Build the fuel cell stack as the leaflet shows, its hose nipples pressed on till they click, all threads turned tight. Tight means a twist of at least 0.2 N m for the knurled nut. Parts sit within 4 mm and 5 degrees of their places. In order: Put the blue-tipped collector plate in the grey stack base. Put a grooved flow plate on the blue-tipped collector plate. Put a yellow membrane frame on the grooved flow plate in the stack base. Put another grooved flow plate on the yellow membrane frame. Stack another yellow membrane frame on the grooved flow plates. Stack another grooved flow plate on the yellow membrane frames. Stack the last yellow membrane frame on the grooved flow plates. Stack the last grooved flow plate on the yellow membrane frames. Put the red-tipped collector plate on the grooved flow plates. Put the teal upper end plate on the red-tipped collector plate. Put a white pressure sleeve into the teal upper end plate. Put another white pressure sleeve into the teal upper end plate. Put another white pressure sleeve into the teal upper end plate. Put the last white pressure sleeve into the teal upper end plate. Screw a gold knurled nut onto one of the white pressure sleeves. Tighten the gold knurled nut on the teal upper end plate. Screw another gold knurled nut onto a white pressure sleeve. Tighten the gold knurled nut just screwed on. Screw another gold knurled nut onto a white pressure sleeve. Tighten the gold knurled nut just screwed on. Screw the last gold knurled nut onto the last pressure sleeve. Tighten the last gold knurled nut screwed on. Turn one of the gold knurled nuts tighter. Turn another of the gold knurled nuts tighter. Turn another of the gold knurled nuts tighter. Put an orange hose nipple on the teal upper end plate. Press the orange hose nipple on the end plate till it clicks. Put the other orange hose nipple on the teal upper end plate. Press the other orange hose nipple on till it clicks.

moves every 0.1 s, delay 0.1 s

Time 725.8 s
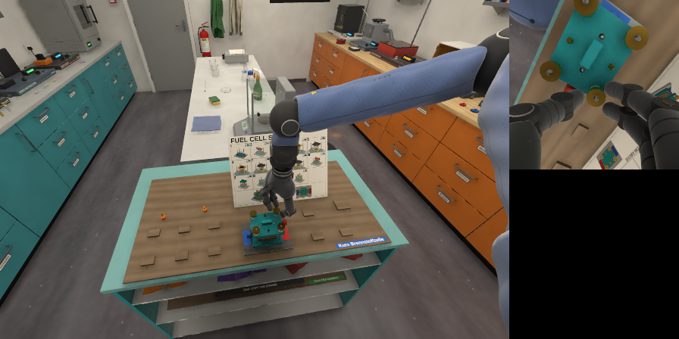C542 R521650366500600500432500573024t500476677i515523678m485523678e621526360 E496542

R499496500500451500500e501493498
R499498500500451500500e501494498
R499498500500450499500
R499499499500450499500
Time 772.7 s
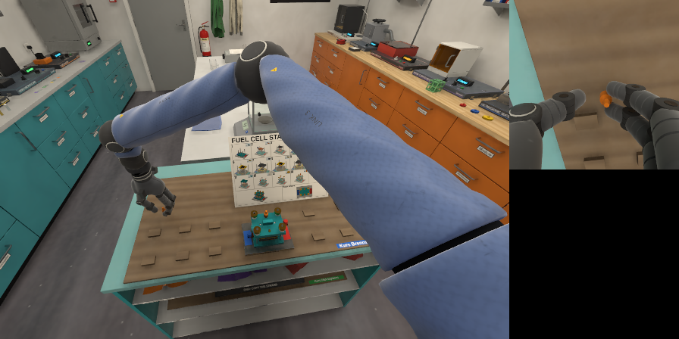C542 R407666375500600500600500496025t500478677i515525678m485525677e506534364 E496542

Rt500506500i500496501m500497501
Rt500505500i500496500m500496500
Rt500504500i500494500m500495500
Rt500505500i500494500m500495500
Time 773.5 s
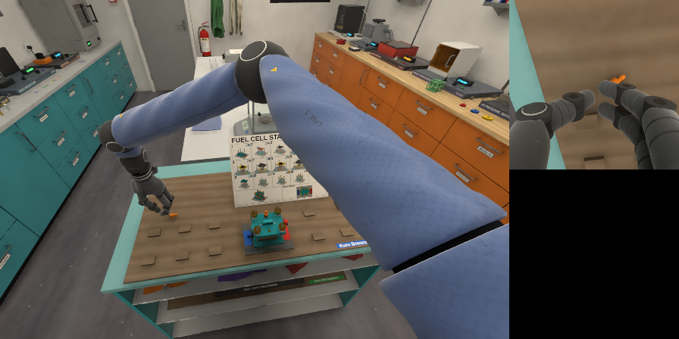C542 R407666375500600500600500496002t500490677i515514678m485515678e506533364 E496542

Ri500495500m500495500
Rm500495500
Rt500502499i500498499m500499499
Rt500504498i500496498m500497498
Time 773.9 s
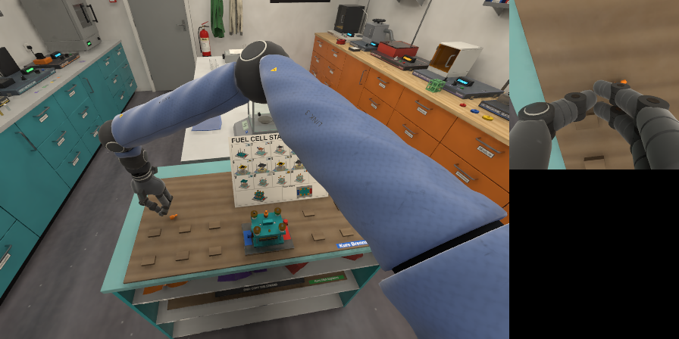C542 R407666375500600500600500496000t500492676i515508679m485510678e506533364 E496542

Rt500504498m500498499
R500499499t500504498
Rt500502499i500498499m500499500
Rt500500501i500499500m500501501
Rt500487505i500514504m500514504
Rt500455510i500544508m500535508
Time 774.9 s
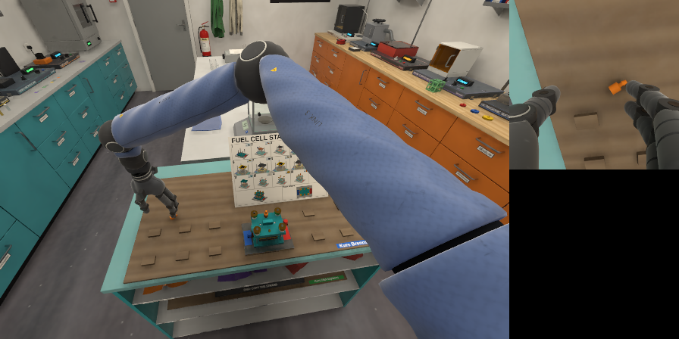C542 R407666375500600500600500496109t500432684i515561686m485566685e505534364 E496542

Rt500488496i500517495
hold
Rt500503499i500498499m500495500
R500498499t500511499i500489499m500488500
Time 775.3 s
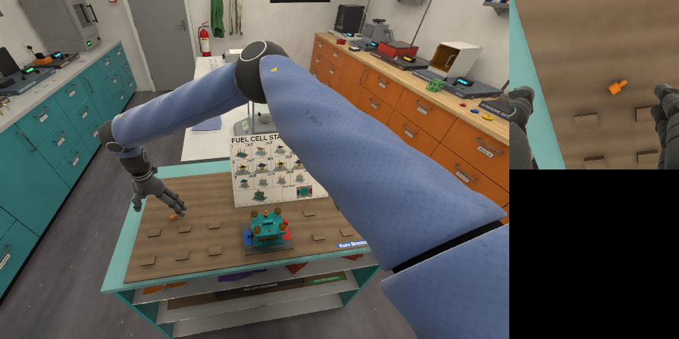C542 R407666375500600500600500496152t500409677i515589679m485590678e505533364 E496542

R500497499m500488500
R500496499t500510499i500491499m500490499
R500495499t500508500i500490500m500489500
R500494499t500507500i500489500m500489500
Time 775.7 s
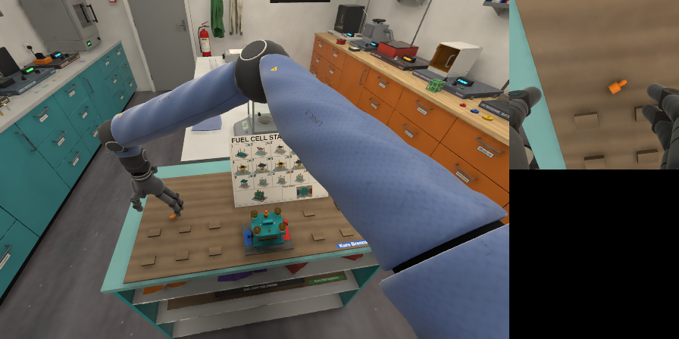C542 R407665375500600500600500496134t500421677i515577678m485576678e506533364 E496542

R501493499t500506500i500489500m500488500
R501493499500502500500t500506500i500489500m500489500
R501493499500504500500t500507500i500489500m500489500
R502494499500506500500t500508500i500488500m500488500
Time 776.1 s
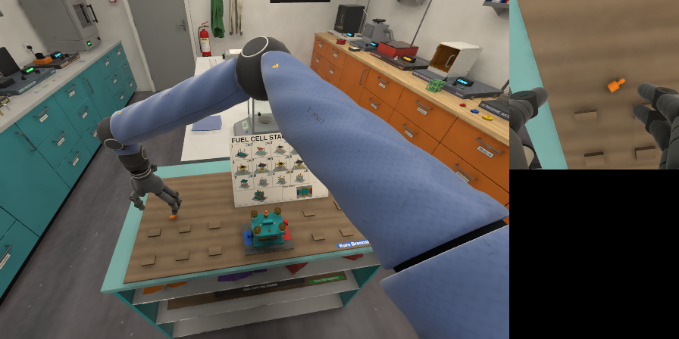C542 R407663376500600500600500495111t500430677i515564678m485562678e506532364 E496542

R504494499500507500500t500509500i500489500m500488500
R505495499500509500500t500509500i500488498m500488496
R506497499500511500500t500509500i500488493m500488490
R506499499500511500500t500509500i500488488m500487484
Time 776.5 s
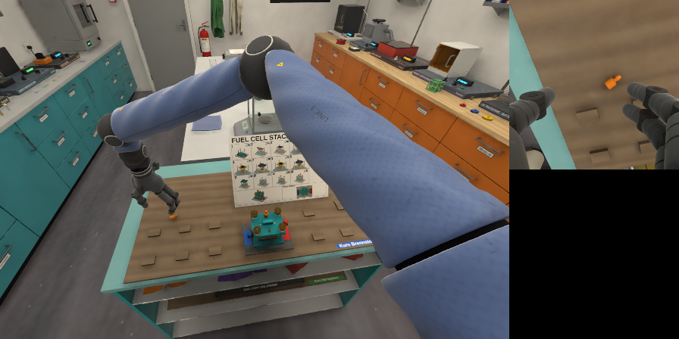C542 R409661376500600500599500485087t500440677i515550678m485548677e508532364 E496542

R506499499500511500500t500509500i500488484m500489486
R506499499500511500500t500511494i500489489m500490492
R506500499500511500500t500512489i500490494m500492497
R506501499500511500500t500512484i500498498m500496499
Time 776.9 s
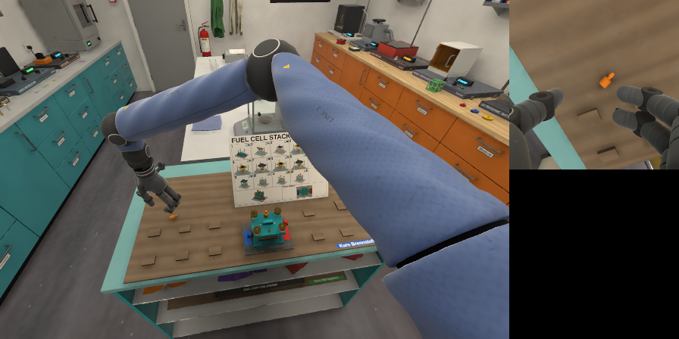C542 R411661376500600500595500469059t500451676i515533662m485532661e511533366 E496542

R505501499500512500500t500512487i500496499m500497499
R505501499500512500500t500509493
R505502499500511500500t500507497
R505502499500511500500t500500503i500499500
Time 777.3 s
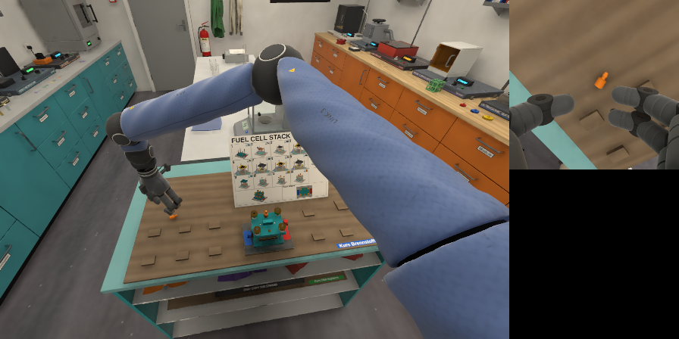C542 R414662376500600500588500453038t500467659i515528660m485528660e514536367 E496542

R504503499500511500500t500495503i500498499m500497499
R504503499500511500500t500503499i500499500m500499500
R504504499501511500500
R503504499501511501500
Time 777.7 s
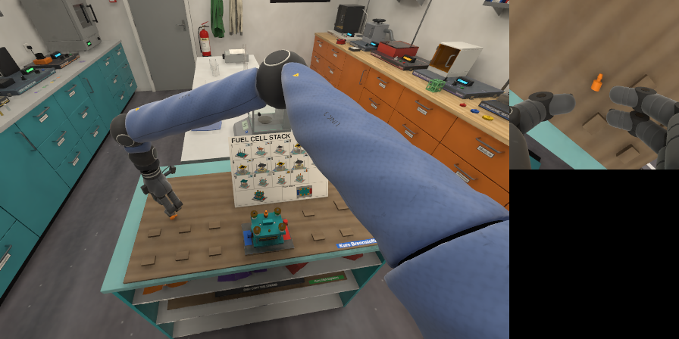C542 R415663376500600500579500439037t500467661i515526659m485526659e517539368 E496542

R502504499500511501500
R502504499500511500500
R502505499500511500500
R501505499500510500500
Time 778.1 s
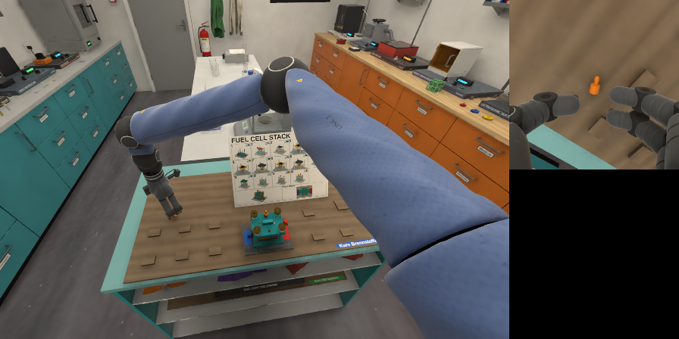C542 R417666376500600500568501427032t500472658i515526660m485526660e518543369 E496542

R501505499500508500500
R501505498500506500500
R501505499500504500500
R500504499
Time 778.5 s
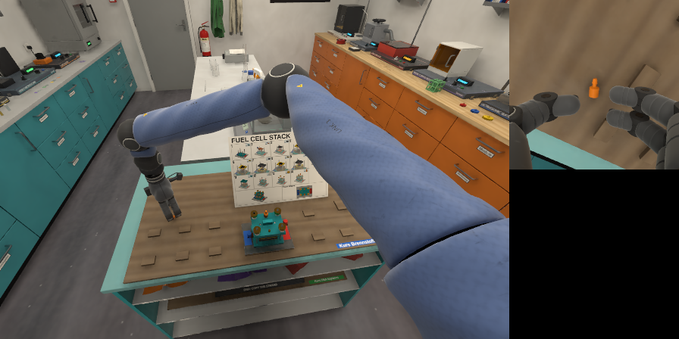C542 R417668376500600500559500419032t500472658i515526660m485526660e519546370 E496542

R500504499
R500505499
R500505499
R499505499
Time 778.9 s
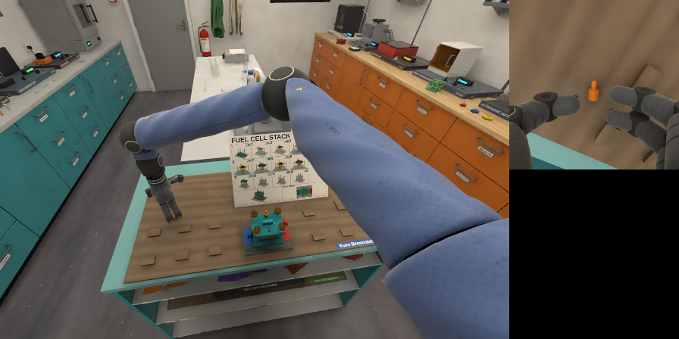C542 R417671376500600500558500418032t500472658i515526660m485526660e519548370 E496542

R499504499
R500503499
R500502499
R500501499
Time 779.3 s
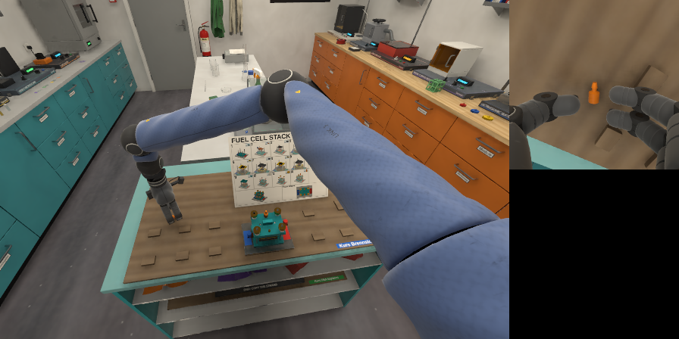C542 R417673376500600500558500418032t500472658i515526660m485526660e519549370 E496542

hold
R500500499
hold
hold
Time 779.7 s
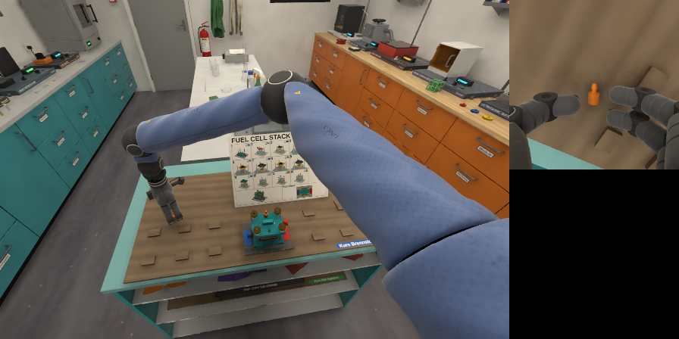C542 R417674376500600500558500418032t500472658i515526660m485526660e519549370 E496542

hold
hold
hold
R499498498
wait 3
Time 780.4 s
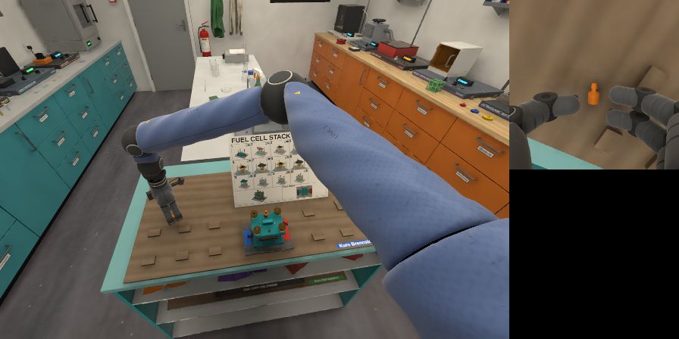C542 R417674376500600500558500418032t500472658i515526660m485526660e519549370 E496542

R500503499
R500507500
R500511500
R499512500
R500512499500500499500e493507498
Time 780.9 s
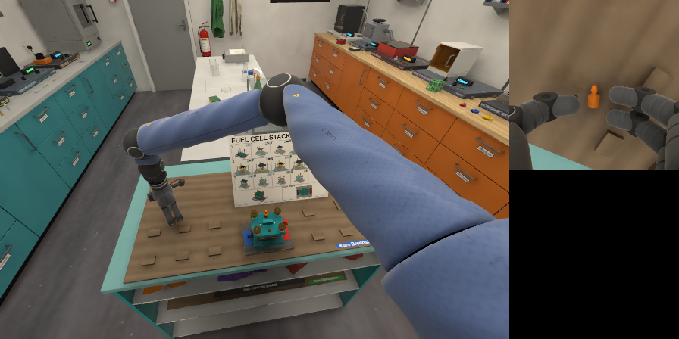C542 R417676376500600500558500418032t500472658i515526660m485526660e518551369 E496542

R500510498e494506498
R500506498e497505499
R500503499e500504499
hold
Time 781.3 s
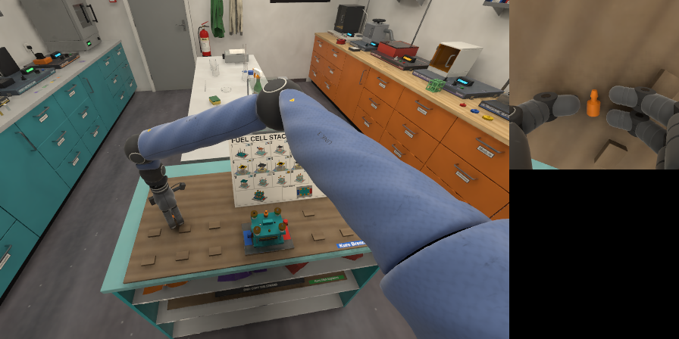C542 R417681376501600500558500418032t500472658i515526660m485526660e517553369 E496542

hold
hold
hold
Rt500503500i500496500m500496500
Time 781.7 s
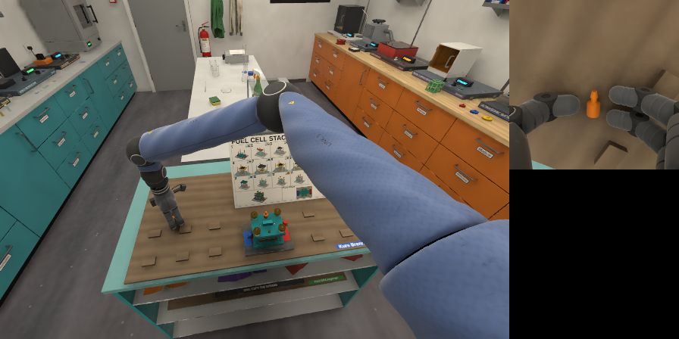C542 R417683376500600500558500418032t500472658i515526660m485526660e516555369 E496542

Rt500504500i500495500
Rm500496500
Rt500503500i500495500m500496500
Rt500503500i500495500m500496500
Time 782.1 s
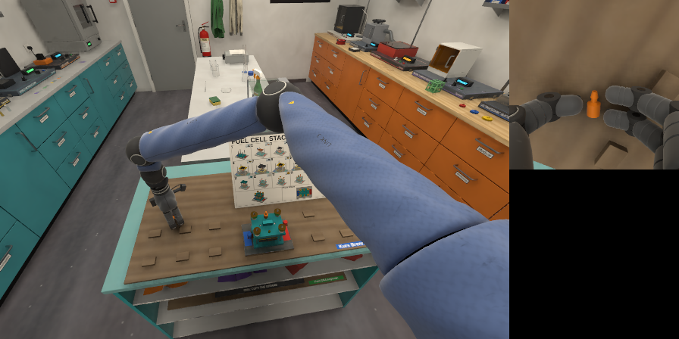C542 R417683376500600500558500418024t500476658i515522660m485522660e517555369 E496542

Rt500503500m500496500
Rt500504500i500495500m500496500
Rt500504500i500495500m500496500
Rt500504500m500496500
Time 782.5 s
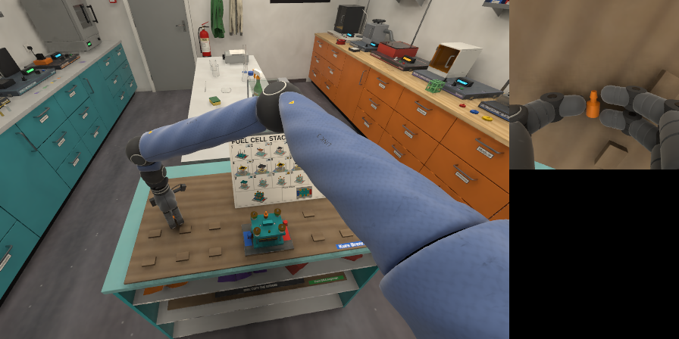C542 R417683376500600500558500418015t500480659i515516660m485517660e517555369 E496542

Rt500504500i500495500m500496500
Rt500499499i500495500m500501500
Rt500500499i500500499m500499500
Rt500502498i500500499m500498499
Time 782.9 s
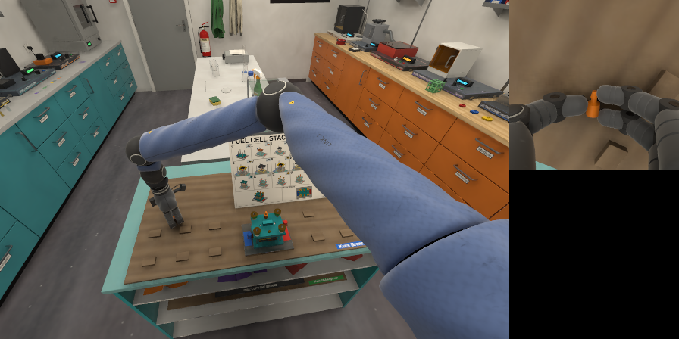C542 R417683376500600500558500418011t500481659i515512660m485516660e517555369 E496542

hold
Rt500503499i500499500
hold
hold
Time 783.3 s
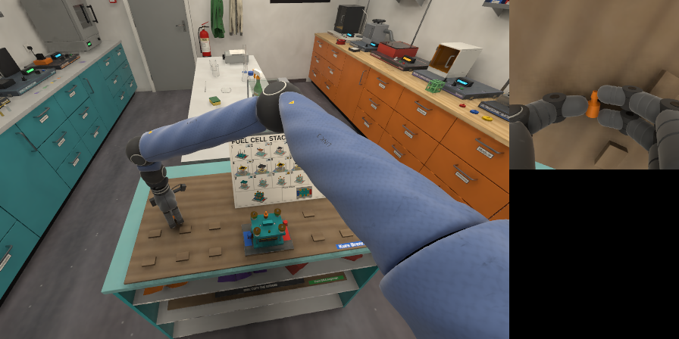C542 R417683376500600500558500418010t500482658i515513660m485515660e517555369 E496542

Ri500498499
Rm500498499
hold
hold
